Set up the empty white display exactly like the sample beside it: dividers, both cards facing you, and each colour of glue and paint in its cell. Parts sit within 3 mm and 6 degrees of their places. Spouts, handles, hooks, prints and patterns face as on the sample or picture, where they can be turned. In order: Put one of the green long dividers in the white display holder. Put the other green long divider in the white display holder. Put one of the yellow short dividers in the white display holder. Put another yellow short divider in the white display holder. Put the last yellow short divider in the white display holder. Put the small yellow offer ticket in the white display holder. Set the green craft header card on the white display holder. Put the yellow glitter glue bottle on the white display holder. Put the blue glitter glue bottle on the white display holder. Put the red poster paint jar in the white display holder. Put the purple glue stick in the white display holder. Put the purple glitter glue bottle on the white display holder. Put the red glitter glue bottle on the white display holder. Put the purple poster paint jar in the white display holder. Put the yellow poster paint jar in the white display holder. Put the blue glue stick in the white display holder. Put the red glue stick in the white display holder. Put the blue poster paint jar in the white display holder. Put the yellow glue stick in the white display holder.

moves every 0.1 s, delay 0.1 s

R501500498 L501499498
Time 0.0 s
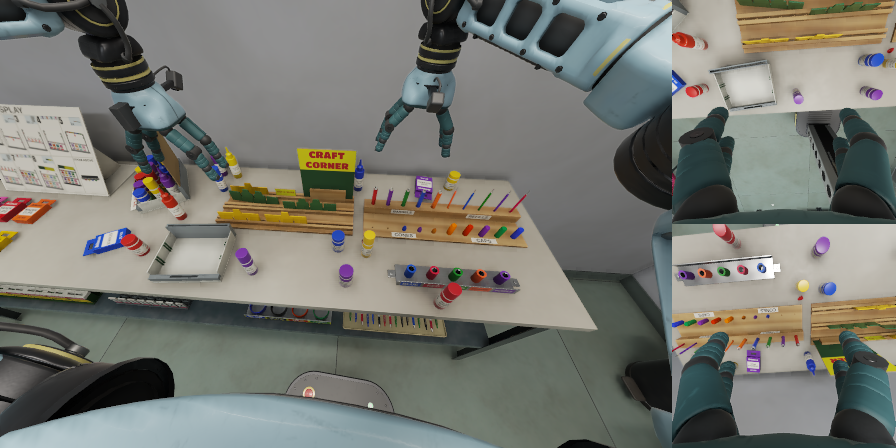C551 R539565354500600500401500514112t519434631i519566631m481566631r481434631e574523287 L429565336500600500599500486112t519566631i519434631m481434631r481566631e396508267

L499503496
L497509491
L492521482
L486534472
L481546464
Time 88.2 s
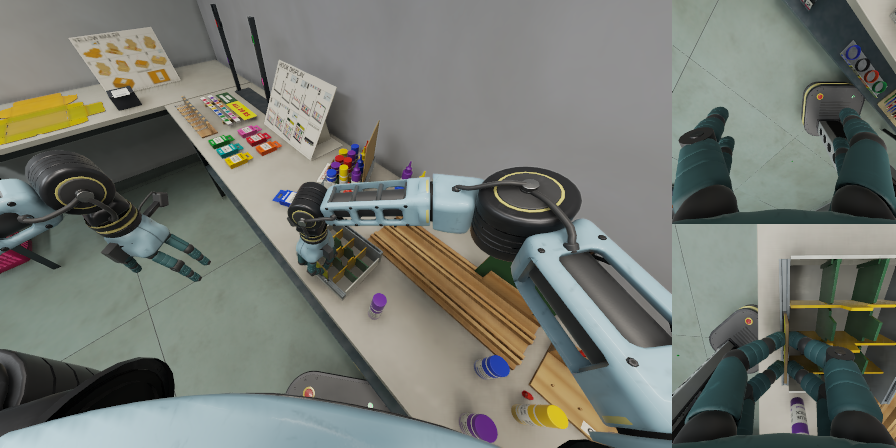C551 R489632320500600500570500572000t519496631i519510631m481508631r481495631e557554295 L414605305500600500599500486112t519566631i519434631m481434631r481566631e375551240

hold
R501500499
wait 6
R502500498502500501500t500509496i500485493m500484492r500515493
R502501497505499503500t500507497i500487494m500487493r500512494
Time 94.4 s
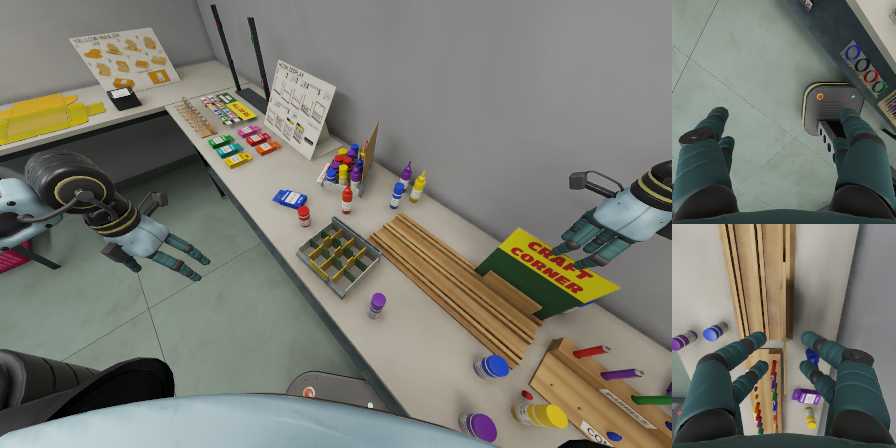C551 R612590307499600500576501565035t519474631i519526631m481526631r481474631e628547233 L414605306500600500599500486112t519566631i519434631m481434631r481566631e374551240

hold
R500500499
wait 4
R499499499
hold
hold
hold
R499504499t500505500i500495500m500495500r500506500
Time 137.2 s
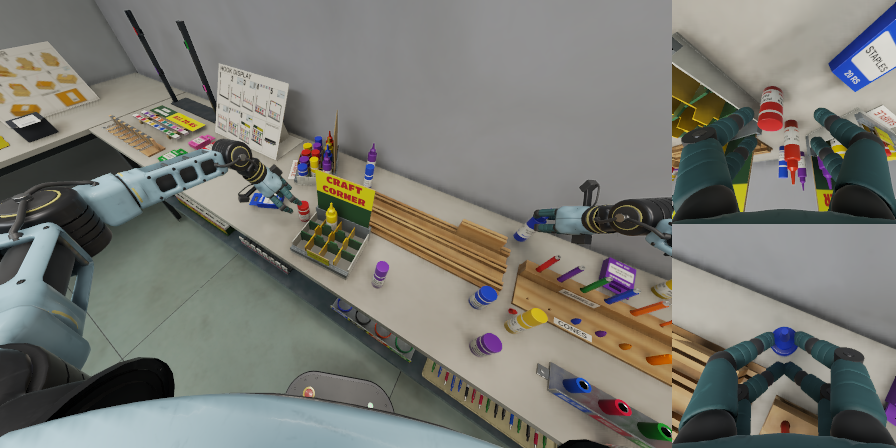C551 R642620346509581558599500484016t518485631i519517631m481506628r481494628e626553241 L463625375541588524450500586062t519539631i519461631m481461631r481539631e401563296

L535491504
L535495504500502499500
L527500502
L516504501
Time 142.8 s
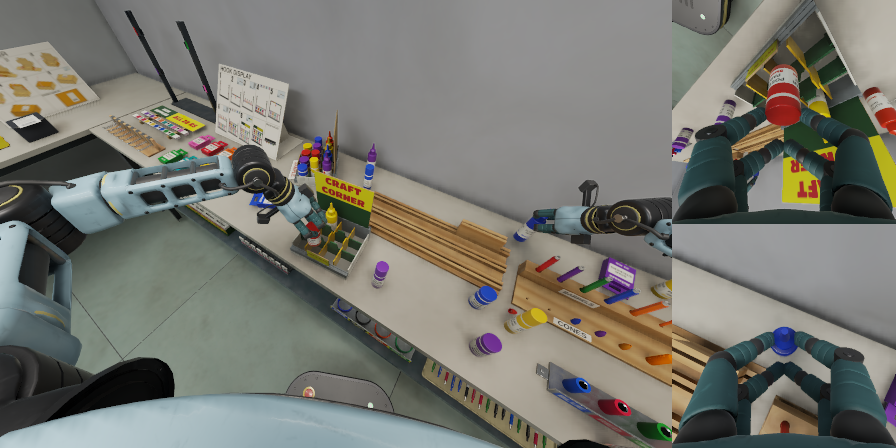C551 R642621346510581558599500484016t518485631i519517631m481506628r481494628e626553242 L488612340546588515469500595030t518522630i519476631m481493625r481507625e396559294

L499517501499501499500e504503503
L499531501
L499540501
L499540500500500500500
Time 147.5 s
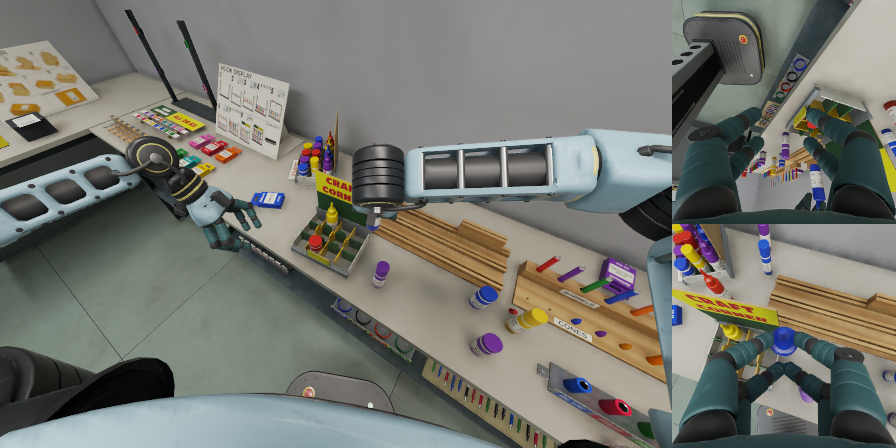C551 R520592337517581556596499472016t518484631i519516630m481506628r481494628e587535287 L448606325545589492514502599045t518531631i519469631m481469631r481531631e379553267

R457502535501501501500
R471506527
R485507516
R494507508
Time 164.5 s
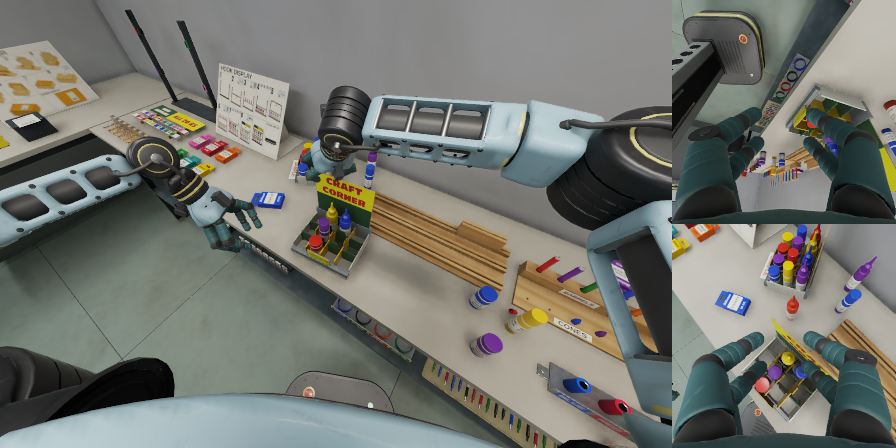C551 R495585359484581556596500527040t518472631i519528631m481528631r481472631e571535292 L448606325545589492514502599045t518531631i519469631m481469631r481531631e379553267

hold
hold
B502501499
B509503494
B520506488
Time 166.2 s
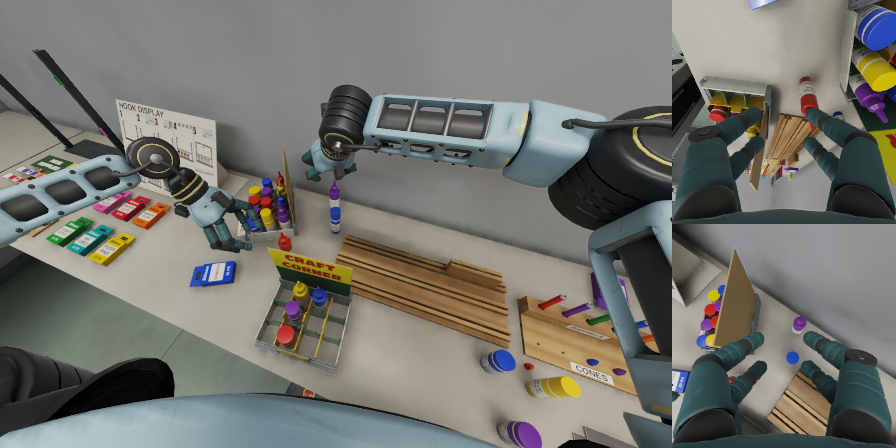C552 R495585359484581556596500527040t518472631i519528631m481528631r481472631e571535289 L448606324545589492514502599045t518531631i519469631m481469631r481531631e379553263

B514504491
hold
hold
hold
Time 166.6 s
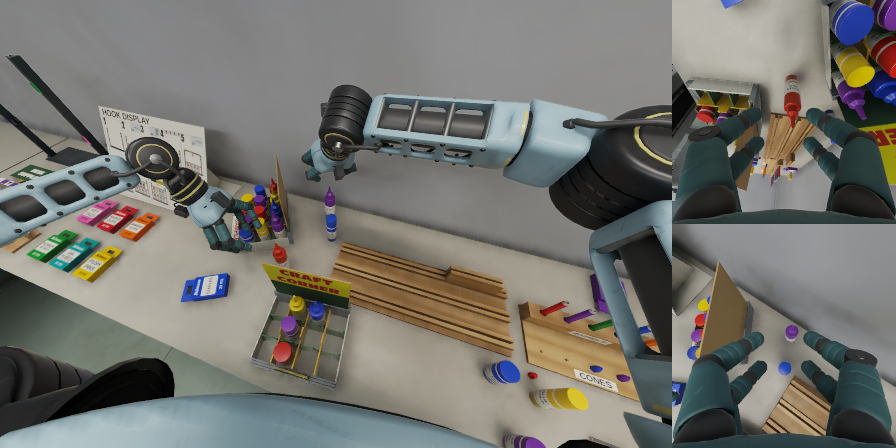C552 R495585359484581556596500527040t518472631i519528631m481528631r481472631e572535291 L448606324545589492514502599045t518531631i519469631m481469631r481531631e379553266

hold
hold
hold
hold
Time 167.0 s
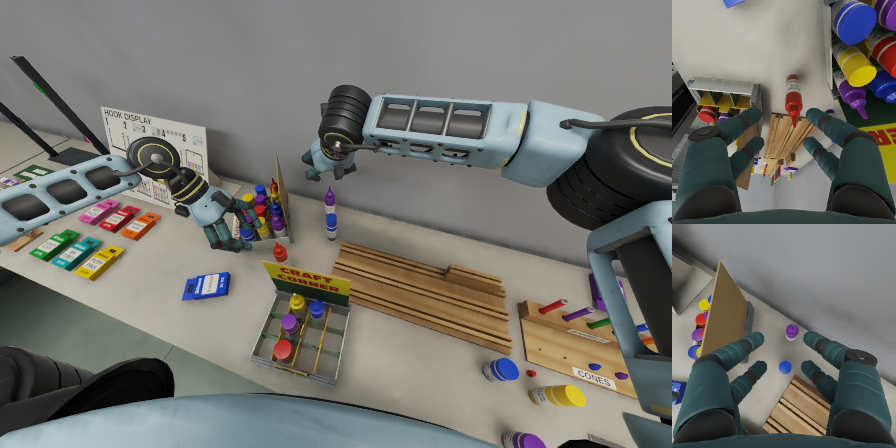C551 R495585359484581556596500527040t518472631i519528631m481528631r481472631e571535292 L448606325545589492514502599045t518531631i519469631m481469631r481531631e379553267

hold
L501499498
hold
hold
R502505504i500498500m500498500r500502500 L504499501500504500500t500495500i500505500m500505500r500495500
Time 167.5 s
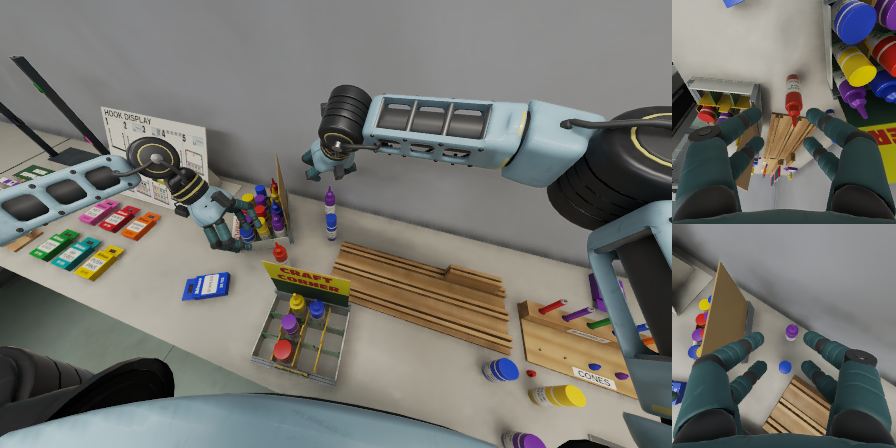C551 R495585359484581556596500527040t518472631i519528631m481528631r481472631e571535292 L448606325545589492514502599045t518531631i519469631m481469631r481531631e379553267

R503512510t500505499i500492498m500492498r500509498 L508499503499509500500
R504526522t500501500i500497500m500498500r500503500 L511499505499516499500i500505500m500505500r500495500
R505538532t500506499i500490498m500491498r500510498 L514499507498521498500
R506549536t500500501i500499500m500499500r500501500 L515500508498524497500t500494499i500510498m500510498r500490498
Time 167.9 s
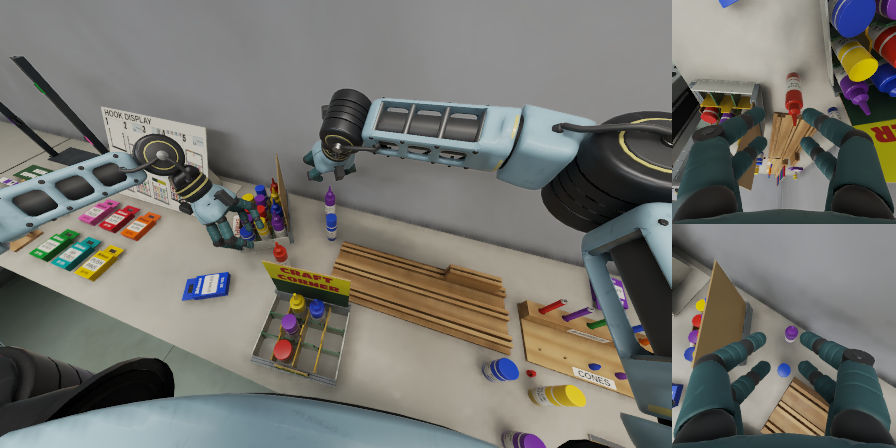C551 R495588362484581556596500527033t518474630i519524630m481524630r481477630e570537293 L450606326544589488521503598037t518526631i519473631m481473631r481527631e380554271

R505553533t500505499i500492498m500492498r500509498 L516500508498526496500t500497500i500505499m500504499r500496499
R505547523t500499501i500504501m500503501r500496501 L516500507498526495500t500493498i500511497m500511497r500489497
R504537513m500504502 L516501507498526494500t500502501i500497501m500497501r500503501
R502524505 L516502507498526493500
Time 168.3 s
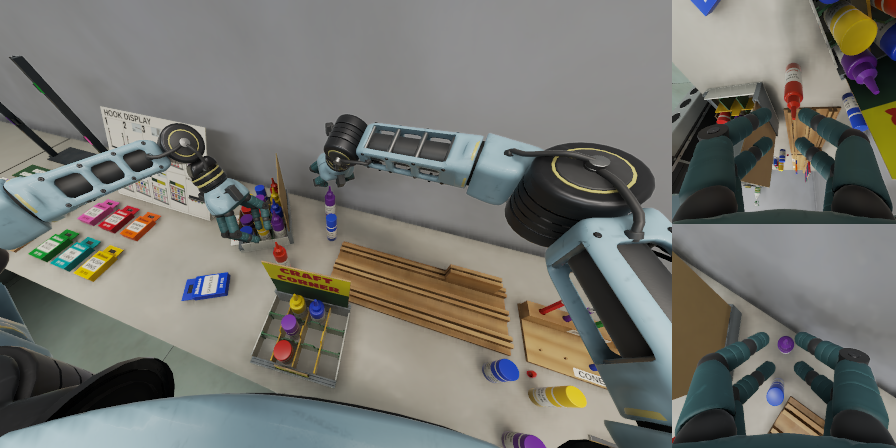C551 R496603372484582556596500527025t518477630i519519629m481519629r481482630e565546294 L454606328543587475545504589025t518522630i519480630m481480630r481520630e385555280

R502515501m500503501 L516504507498525493500
L513506505498522493500
L510508504498518494500
Rr500499500 L507508502499512495500
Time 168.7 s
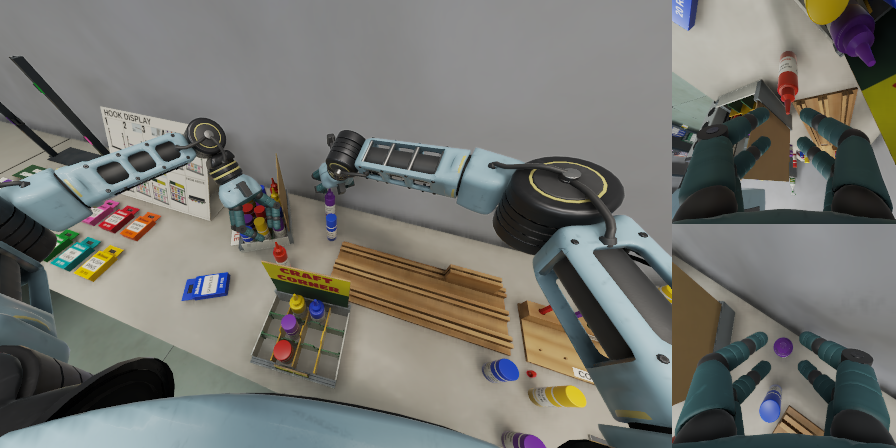C551 R497609374484581556596500527032t518476631i519524631m481524631r481477631e564550294 L458607330540583461567502574031t518524631i519477631m481477631r481523631e392557288

L504507500499507497500
hold
L501502499
hold
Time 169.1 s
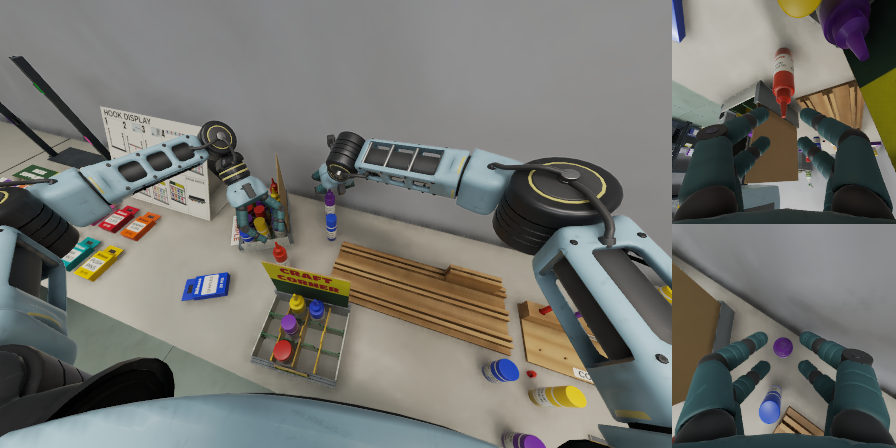C551 R497610374484581556596500527032t518476631i519524631m481524631r481476631e564550294 L460609330539581456575500566032t518524631i519476631m481476631r481524631e395559291

hold
hold
R500504499t500502500i500497500m500496500r500503500 L500504498501499501500
R500510498500499500500t500506498i500492498m500490497r500509498 L500510498
R500520498t500502499i500497499m500496499r500503499 L500520498501497501500
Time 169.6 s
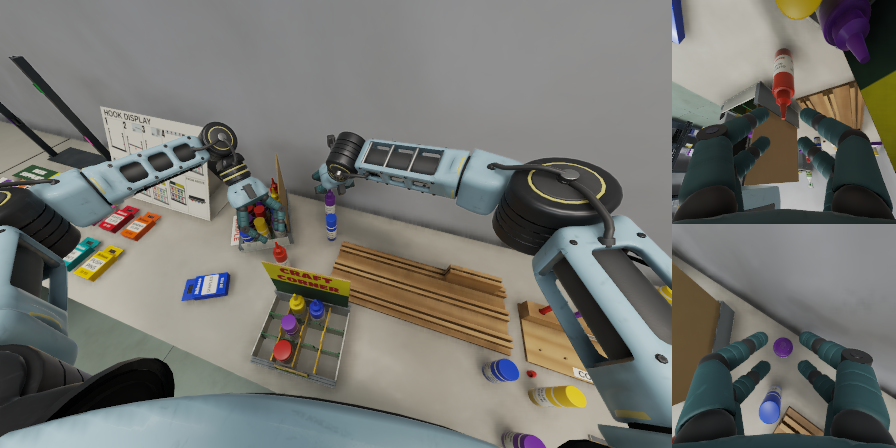C551 R497610374484581556596500527030t518477631i519523631m481523631r481477631e564550294 L460610330539581456575500567032t518524631i519476631m481476631r481524631e395559291

R500529497501499500500t500500501i500501501m500502501r500499501 L500529498
R500535498t500498501m500505501 L500535498500497500500
R500535498r500497501 L500536498
R501529498 L501529498
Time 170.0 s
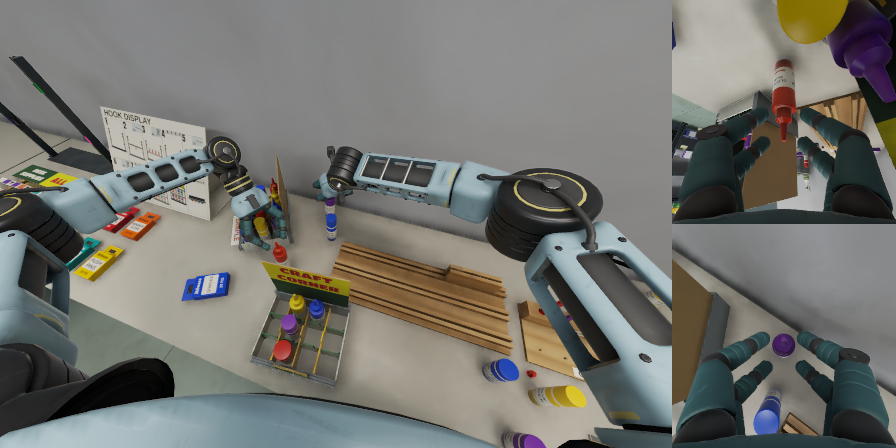C551 R496618374484581557596500528028t518478631i519522631m481522631r481478631e563554295 L460619330540581457573500568032t518524631i519476631m481476631r481524631e395561291

R501520498 L501520499
hold
hold
hold
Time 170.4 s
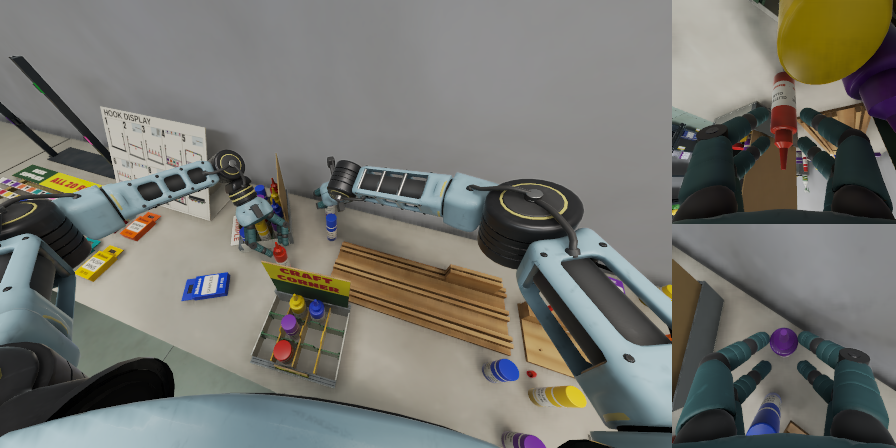C551 R496625374484581557596500528029t518478631i519522631m481523631r481477631e561558294 L460625330540581457572500569032t518524631i519476631m481476631r481524631e396564291

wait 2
R501501499t500511500i500489500m500489500r500511500 L501501498t500494500i500505500m500505500r500495500
R501502499499501500500 L501502498
Rt500501500i500497499m500498500r500503499 Lt500494500i500505500m500505500r500495500
Rt500503498i500491496m500495498r500506497 Lt500494500i500505500m500505500r500495500
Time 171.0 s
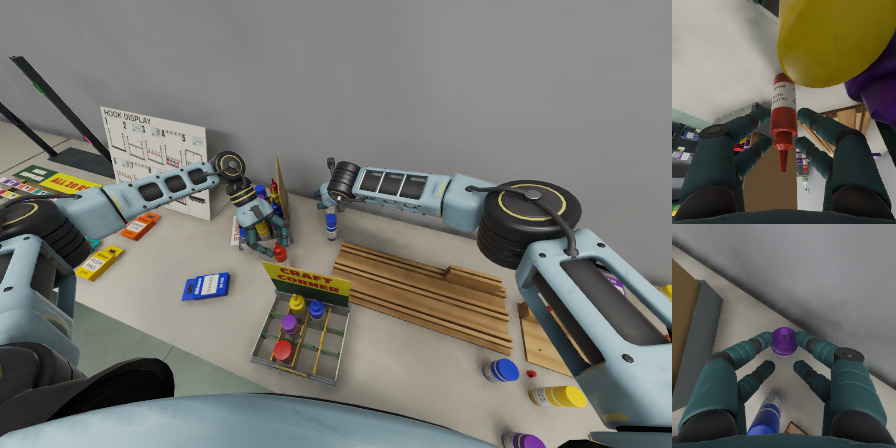C551 R496625374484581557596500528018t518484631i519518632m481516631r481484631e561558294 L460626330540581458572500569024t518520631i519479631m481479631r481521631e396564291

Rt500509496i500484493m500489495r500512495 Lt500494500i500505500m500505500r500495500
R501500498t500513495i500481492m500484493r500516493 Lt500494500i500505500m500505500r500498500
Rt500512495 Lt500494500i500505500m500500499r500501500
Rt500513495i500480492m500491496r500508496 Lt500494500i500505500
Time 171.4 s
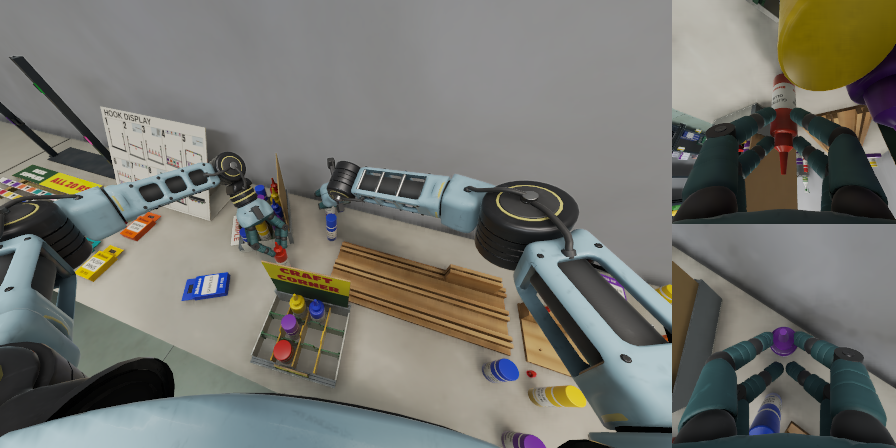C551 R496626374484581556596500527016t518484630i519516631m481507627r481494627e561559294 L460626330540581458573500569012t518513631i519485631m481483632r481518632e396564291

R501498499 Lt500494500i500505500
R501496499 Lt500495500i500505500r500499500
R501493499 Li500505500m500499501
R501489499 Li500505500
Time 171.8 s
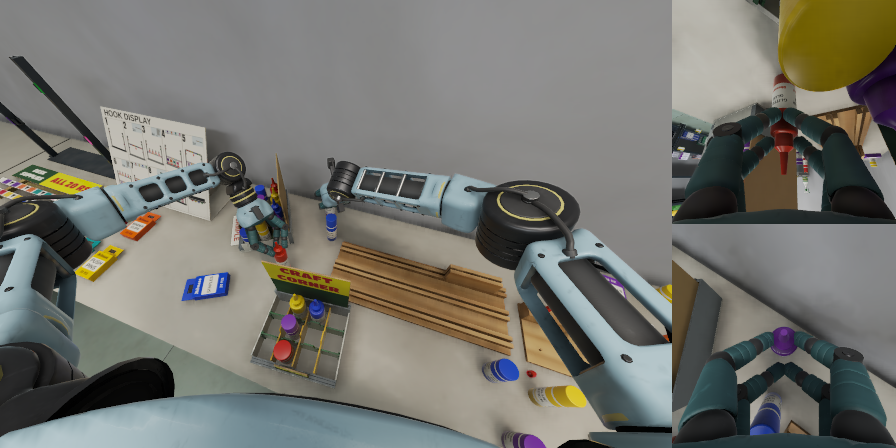C551 R496626374484581556596500527016t518484630i519516631m481506627r481495627e561558294 L460626330540581458572500569000t518506631i519490631m481482631r481519631e396565291

R501486498 Lt500497498i500504498m500503499r500495498
R501484498 Lt500495498i500506497m500506498r500493498
R501487499 Lm500506498
hold
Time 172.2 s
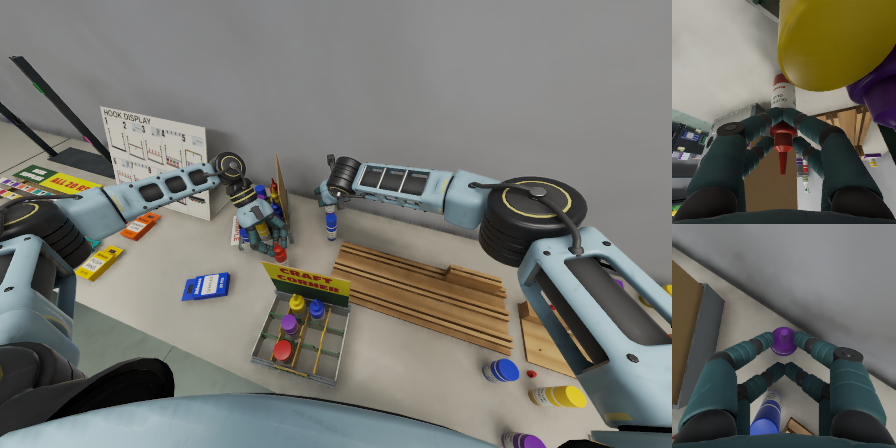C551 R496622373484581556596500528016t518484630i519516631m481506627r481495627e562557294 L460626330540581458572500569000t518505631i519492631m481482631r481517631e396564291

L500498499e501496502
L500496499
L500492499i500505498
L501489499
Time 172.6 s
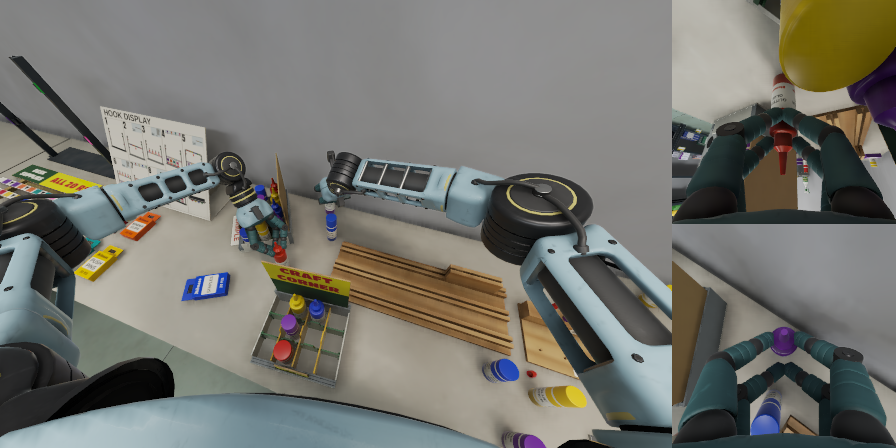C551 R496620374484581556596500528016t518484630i519516631m481506627r481495627e562556294 L460626330540581458573500569000t518504631i519492631m481482631r481516631e396564291

R501499498 L501486498
L501485499i500504498
L501488499t500497499
L501492499t500497499
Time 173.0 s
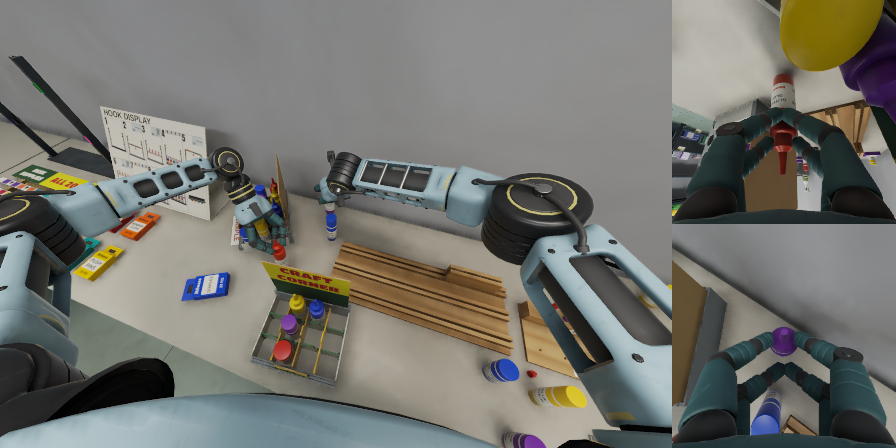C551 R496620374484581556596500528016t518484630i519516631m481506627r481495627e562556294 L460623330540581458573500569000t518504631i519492631m481482631r481516631e395562291

hold
hold
Lt500498498
hold
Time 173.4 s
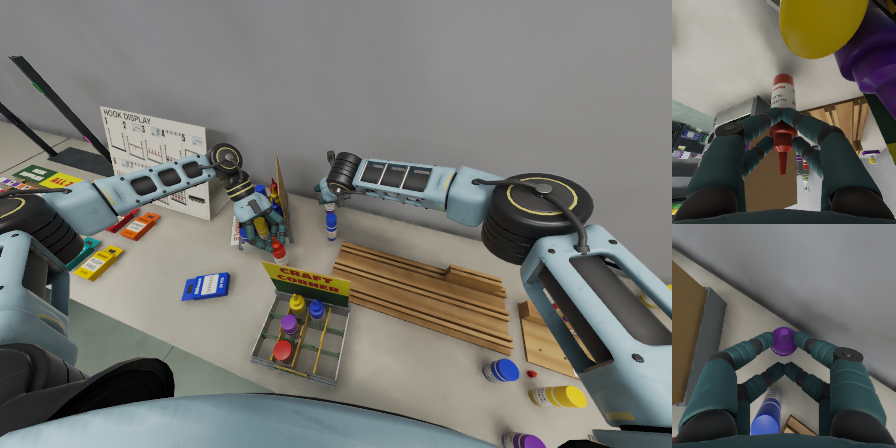C551 R496620374484581556596500528016t518484630i519516631m481506627r481495627e562556294 L460621330540581458573500569000t518504631i519491631m481482631r481516631e395562291

hold
Li500504498
R501498498
hold
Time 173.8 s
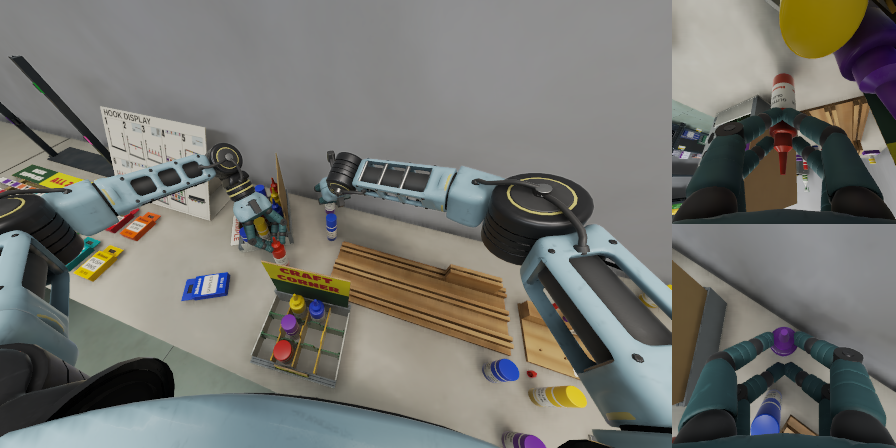C551 R496620374484581556596500528016t518484630i519516631m481506627r481495627e562556294 L460621330540581458572500569000t518505631i519492631m481482631r481516631e395562291

hold
hold
R502491498500498500500 L497496499501497502500
R504481497500496500500 L493493500501493503500i500503498
R510464495500491500500 L489489501502488506500
